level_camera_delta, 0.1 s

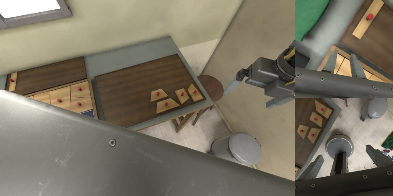R 295 342 180, 0 100 0, 93 1 -37, 110. L -763 591 315, -16 96 21, 77 -1 63, 33. Base. Camera 668, 0 89 46, 100 0 0

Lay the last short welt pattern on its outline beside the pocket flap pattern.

R500500501500500500500 L484499557505504505500 B500500500
